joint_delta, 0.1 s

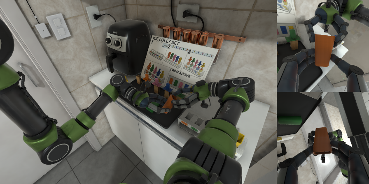R joints -15 42 49 -111 94 -1, 536 103 1077, -84 47 -29, -53 -81 23, 41, tips 0 -31 145, 12 27 146, -12 28 146. L joints 15 -11 116 82 -95 42, 502 117 1045, 71 -57 -41, -52 -82 24, 35, tips 0 26 145, 12 -27 147, -12 -26 146. Torso joints 698. Base. Camera 218 -169 1489, 36 66 -66, 83 -54 -9

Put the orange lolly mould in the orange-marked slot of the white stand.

R500501498500500499485t500510498i500492498m500491498 L501500501500499500485t500493498i500507498m500505499 B500500500
